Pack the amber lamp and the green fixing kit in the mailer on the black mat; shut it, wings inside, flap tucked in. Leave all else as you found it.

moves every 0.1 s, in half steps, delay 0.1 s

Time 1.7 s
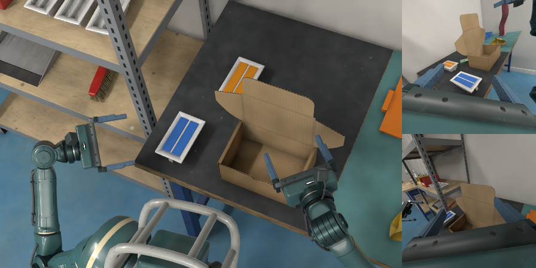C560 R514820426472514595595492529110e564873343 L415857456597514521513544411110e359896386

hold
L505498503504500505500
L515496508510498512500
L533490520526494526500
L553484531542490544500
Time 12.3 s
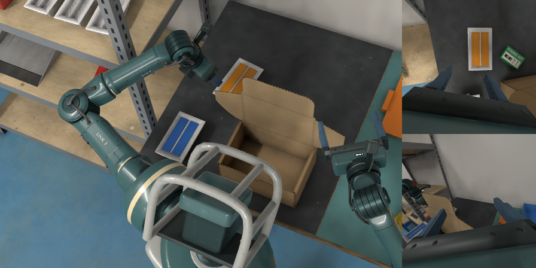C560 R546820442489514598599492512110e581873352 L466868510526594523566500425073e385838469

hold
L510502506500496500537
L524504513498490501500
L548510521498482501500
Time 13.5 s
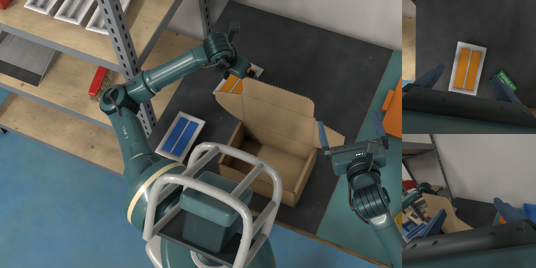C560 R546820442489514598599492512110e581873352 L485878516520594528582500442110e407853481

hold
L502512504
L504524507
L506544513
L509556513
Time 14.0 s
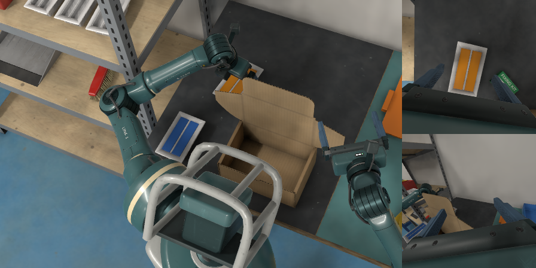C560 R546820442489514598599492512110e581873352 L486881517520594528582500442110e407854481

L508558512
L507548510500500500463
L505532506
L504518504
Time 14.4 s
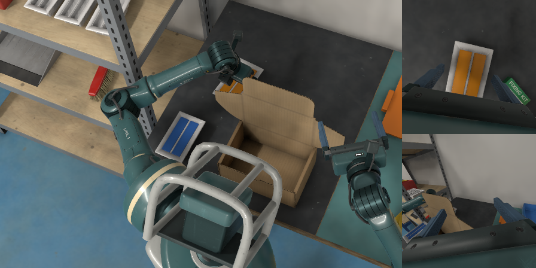C560 R546820442489514598599492512110e581873352 L487892519519594527582500442100e408857480

hold
hold
hold
hold
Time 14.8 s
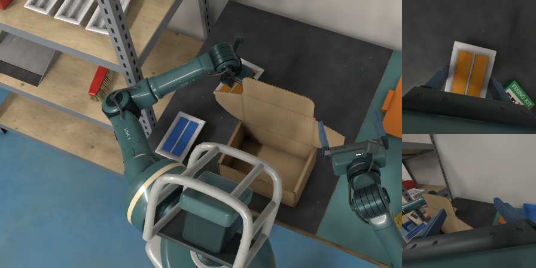C560 R546820442489514598599492512110e581873352 L488893520520594528582500442083e408858480

hold
L500502500
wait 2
L500494500
L498482501
L490456498
L477436494
L455426486502506499500
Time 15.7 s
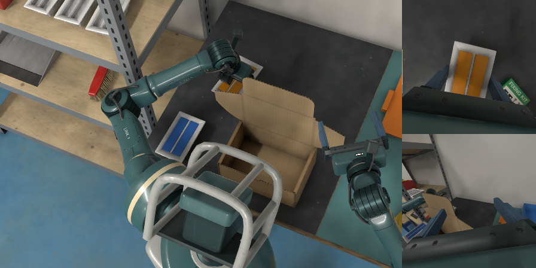C560 R546820442489514598599492512110e581873352 L485885519520594528582500442083e406855480

L437430477500514500500
L424434468500522500500
L418440460498528501500
L416446452498532501500
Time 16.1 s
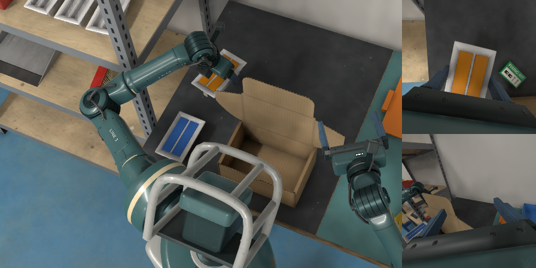C560 R546820442489514598599492512110e581873352 L471872513523594525573500431083e391843474

L419450444499534498500
L424454437499536498500e418408407
L429456428500538500500
L439462418498540501500
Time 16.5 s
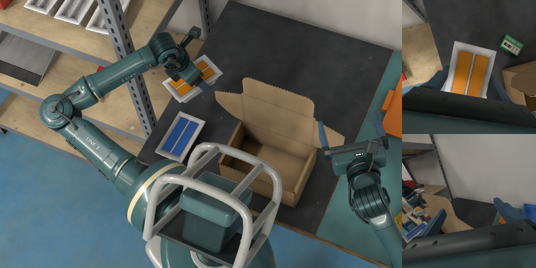C560 R546820442489514598599492512110e581873352 L455862501529594519553500415083e374825455

L453466410498540501500
L474472403498542501500
L496476397498542501500
L524482399498542501500
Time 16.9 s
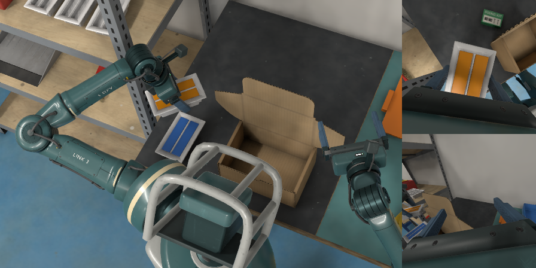C560 R546820442489514598599492512110e581873352 L448856481533594509526500404083e366820440

L546488404499542498500
L566494413499542498500
L576498424497540499500e546536598
L576502442498534501500
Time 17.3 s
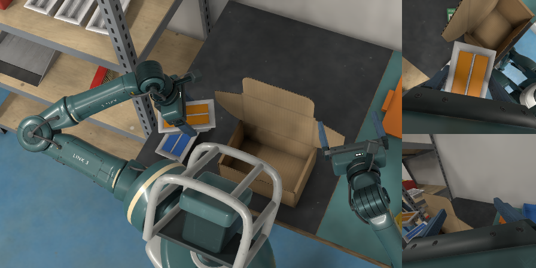C560 R546820442490514598599492512110e581873352 L460854463534594499498500400083e370825450

L570504456499528498500
L566506463499526498500
L568506466499526498500e630590610
L573508468500526500500e639574592
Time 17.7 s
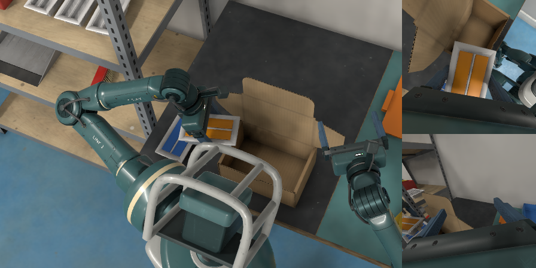C560 R546820442490514598599492512110e581873352 L474855454534594492478500402083e391841474

L584510467500526500500e646550570
L595514466500528500500e638532552
L595520471500526500500e622516533
L589526476500520500500e597510519
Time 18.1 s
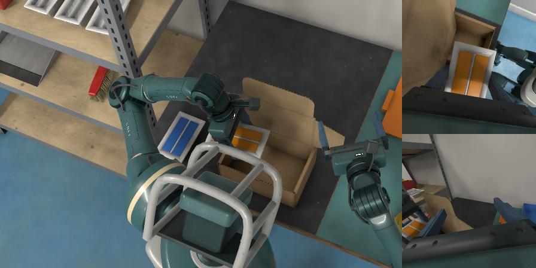C560 R546820442490514598599492512110e581873352 L492859448531594486460500408083e420848486

L572530484499512498500
L554534491
L533530495
L517520498
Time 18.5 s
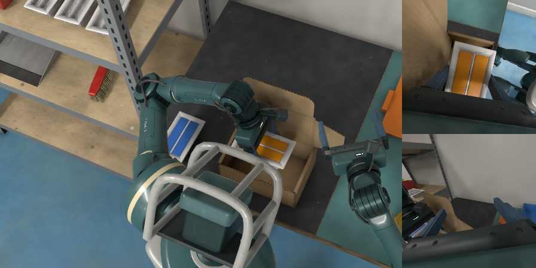C560 R546820442490514598599492512110e581873352 L504865445530594484455499411083e431852486

L508508498
hold
L500500500
hold
hold
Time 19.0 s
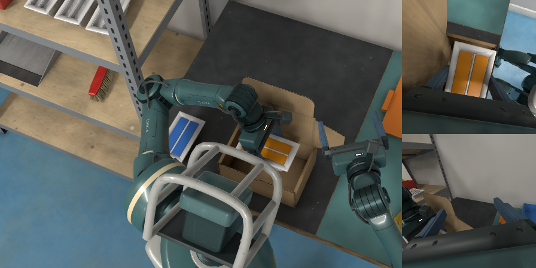C560 R546820442489514598599492512110e581873352 L505866445531594484455500411083e432852486

L499506503
L499516503
L498534505
L499552507
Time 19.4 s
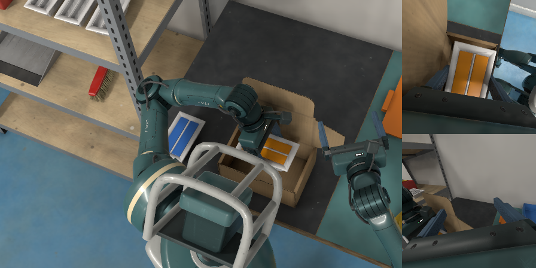C560 R546820442489514598599492512110e581873352 L505868445531594484455500411083e430854486

L499564507501500502500
L500568504
L501566502
L500562500
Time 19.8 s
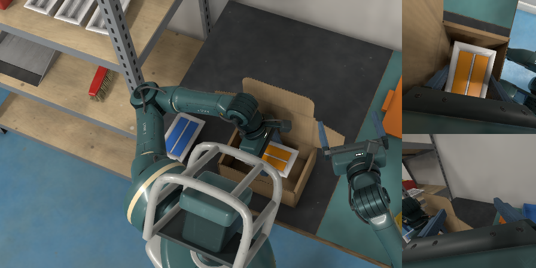C560 R546820442489514598599492512110e581873352 L505882447530594484455499411083e425860484

L498550501
L498536501
L500524500
L500514500500500500514
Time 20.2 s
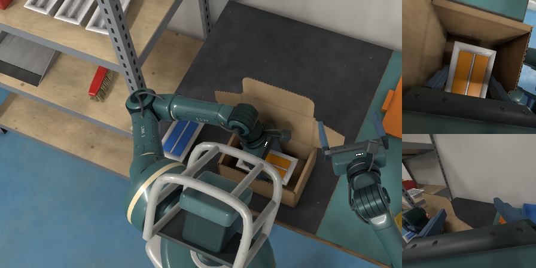C560 R546820442489514598599492512110e581873352 L505891447530594484455500411083e422863482

L500506500
hold
hold
hold
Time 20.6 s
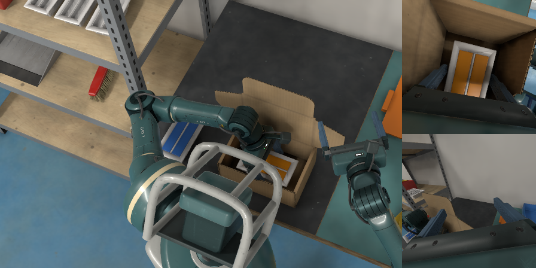C560 R546820442489514598599492512110e581873352 L505893447530594484455499411097e422863482

hold
L498488501
L496472502
L493444504
L488422504500498500490
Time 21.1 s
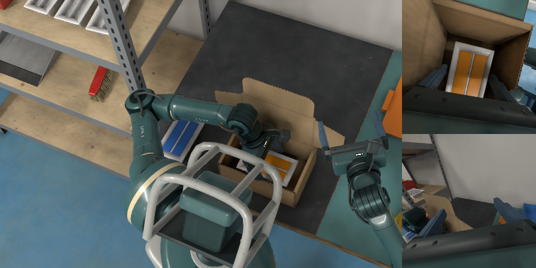C560 R546820442489514598599492512110e581873352 L504887447530594484455499411097e422861483

L476410505499494498500
L461414506499492498500
L439428508499492498500
L422444510498494496500
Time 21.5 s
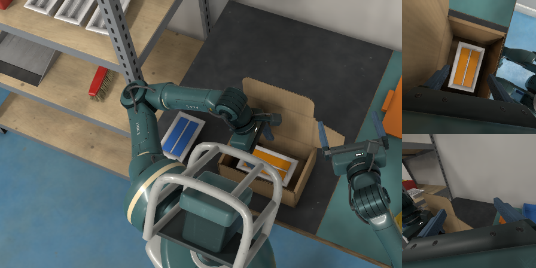C560 R546820442489514598599492512110e581873352 L496870448532594486459500409087e417852484

L408462512496498493500
L402476518496502491500
L409488523496506493500
L419494527496508493500e364398380
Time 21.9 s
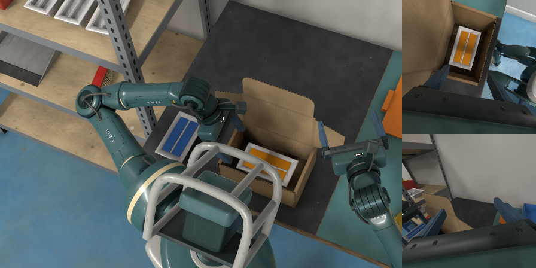C560 R546820442489514598599492512110e581873352 L477864452537591483459500409087e386837470

L424500536496510493500
L423506547495512489500
L429516560495516489500
L443524575495518489500
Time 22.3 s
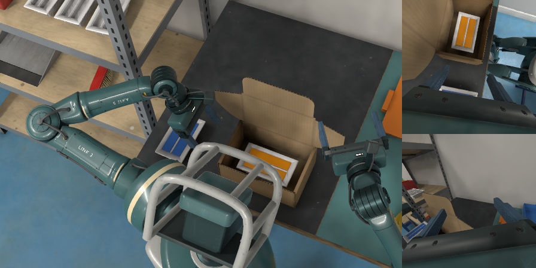C560 R546820442489514598599492512110e581873352 L462865461542588477452500412087e369823447

L468530585494520492500
L497534589494522492500
L527536585494526492500
L552536582493528490500
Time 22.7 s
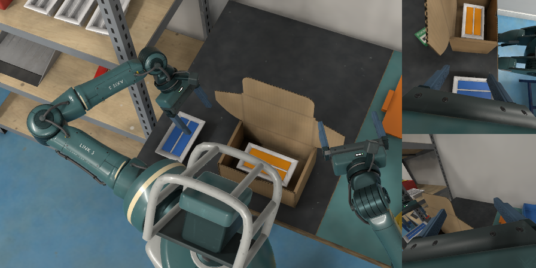C560 R546820442490514598599492512110e581873352 L460871479544583466439500421087e374828456

L571534572492528493500
L584530561492528493500
L594528549492530493500
L600524540492532493500e622560571
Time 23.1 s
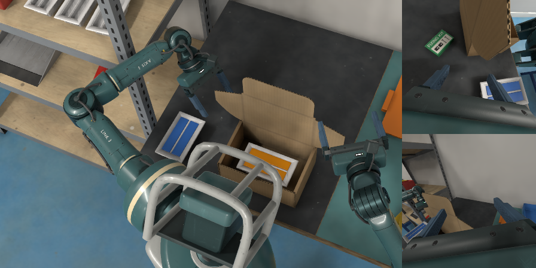C560 R546820442490514598599492512110e581873352 L476877492541577451424499435087e393844475

L604522529493532495500e632550559
L604520520493532495500e634538545
L597522510494530496500
L586520502496528497500
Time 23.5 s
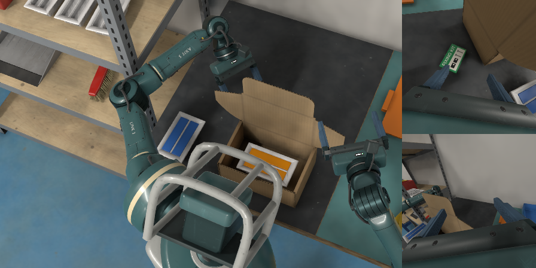C560 R546820442490514598599492512110e581873352 L496882497531572439411499454087e420852485

L569518495496522497500
L550516493497516499500
L529512495499510498500
L514506497
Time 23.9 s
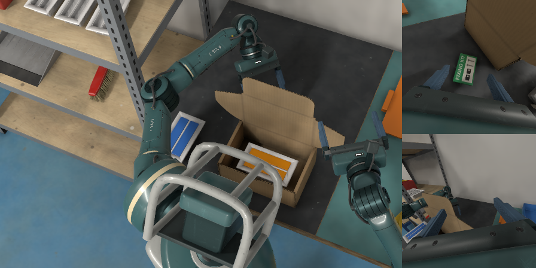C560 R546820442490514598599492512110e581873352 L507885496524571433406500466087e435854486

hold
hold
L502500499
L503508496
L506516490
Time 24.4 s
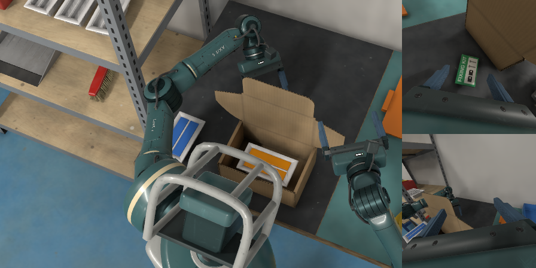C560 R546820442489514598599492512110e581873352 L507885496524571434406500466087e436854486

L509532482500502500500
L513542476
L513542476
L510534479500500500463
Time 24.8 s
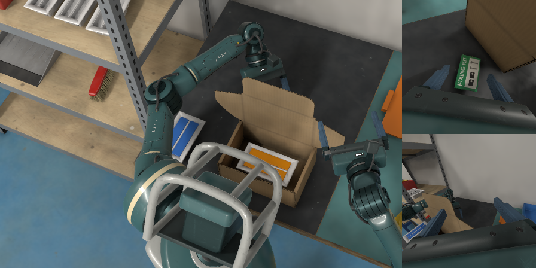C560 R546820442489514598599492512110e581873352 L509892492524571433406500467087e435858485

L506524486
L503514492
hold
hold
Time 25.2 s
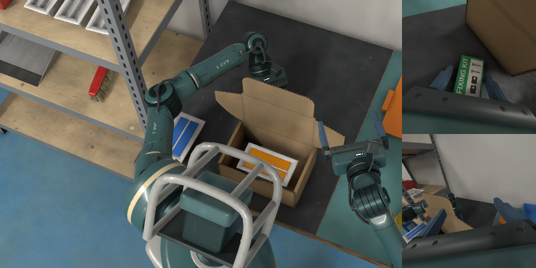C560 R546820442489514598599492512110e581873352 L511896490524571433406500467063e435860485

L500500500
hold
hold
L500500500500500500496
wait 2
L500490500
L498476501500498500500
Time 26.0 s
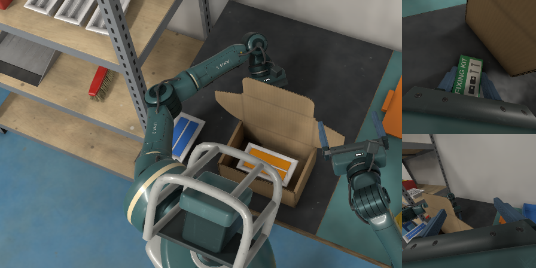C560 R546820442489514598599492512110e581873352 L511896490524571433406500467054e435860485

L495446507500492500500
L487420513500484500500
L477402520500474500500
L465398524500468500500
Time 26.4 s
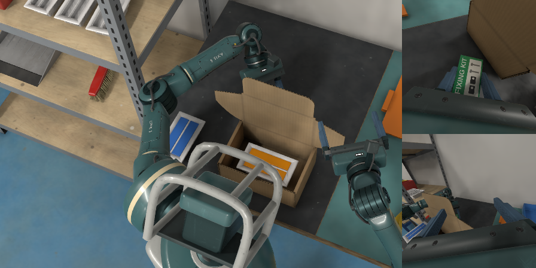C560 R546820442489514598599492512110e581873352 L508881492531571437410500456054e429854486

L457398526500468500500
L453398521499468498500
L447402515497470499500
L439404508498470501500
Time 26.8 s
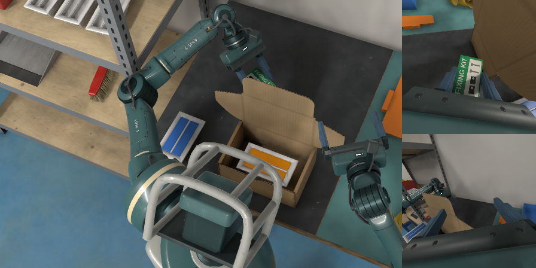C560 R546820442489514598599492512110e581873352 L498860497545571445423500437054e417847485

L433408500500472500500
L428414489500474500500
L425422475499476498500
L424436460500476500500
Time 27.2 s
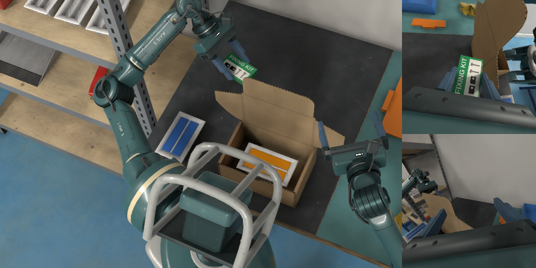C560 R546820442489514598599492512110e581873352 L483842495555571455436500423054e402841480

L430454441500478500500
L441474426498482501500
L462498414497484499500
L482518406499486498500e423476426
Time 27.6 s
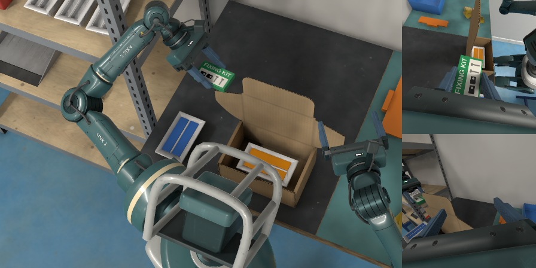C560 R546820442489514598599492512110e581873352 L471836480561571464449500414054e382835467

L507538403500486500500e441486435
L528550408500488500500
L549558418499492498500
L564560426499494498500
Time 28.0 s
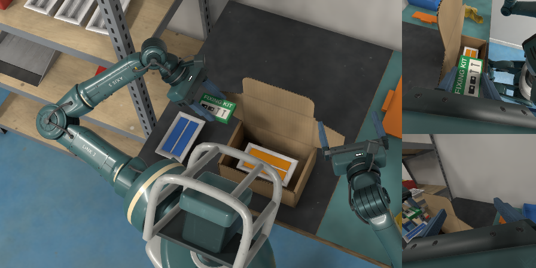C560 R546820442489514598599492512110e581873352 L476846461564571470457500410054e374833457

L575562436
L582562446
L585560456
L584558463500502500500
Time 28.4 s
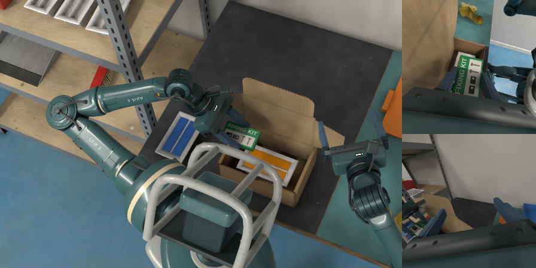C560 R546820442490514598599492512110e581873352 L491858449564571470458500409054e383836467

L573556473500504500500
L560550481502506499500
L539536489
L524522495500504500500
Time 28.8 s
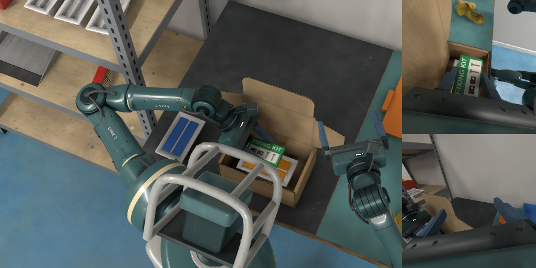C560 R546820442490514598599492512110e581873352 L504868445563571468455500411054e397844477

L511510499
L504504500
hold
hold
L502512504
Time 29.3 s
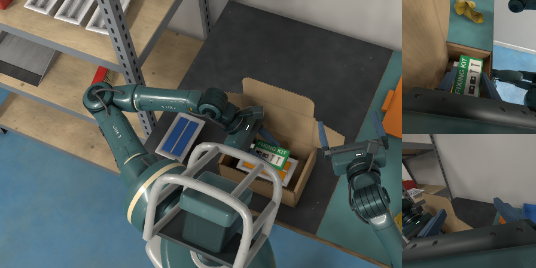C560 R546820442489514598599492512110e581873352 L505869444563571467454500411054e398845478

L503528505
L504548509
L503562510
L502560508
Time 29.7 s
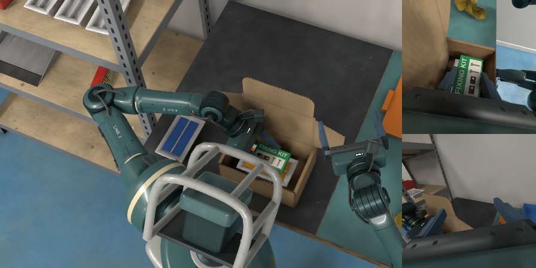C560 R546820442489514598599492512110e581873352 L506878446563571467454499411054e398847477

L502548504
L501530502
L500518500502500499514
hold
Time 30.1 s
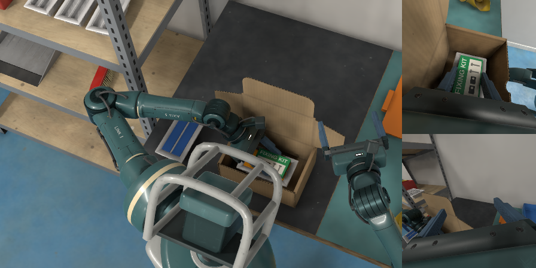C560 R546820442489514598599492512110e581873352 L506885447563570468454500411057e397848477

hold
hold
hold
hold
L496494500
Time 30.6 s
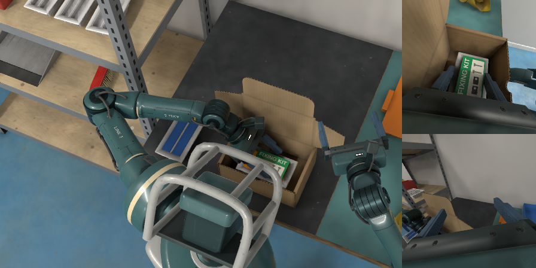C560 R546820442489514598599492512110e581873352 L506885447564570468454500411067e397848477

L490478503
L480450505501498502500
L467432505503496505460
L446428509505494511500
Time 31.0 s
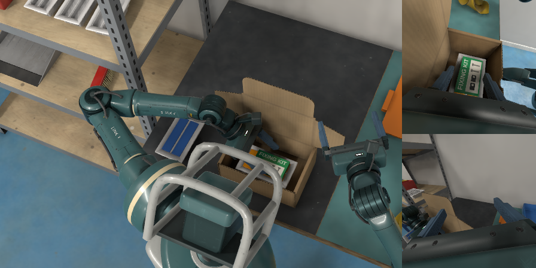C560 R546820442489514598599492512110e581873352 L502876447562572469456500410067e393844475

L432436511507494514500
L423450511505496515500
L428462511505498515500
L448476508
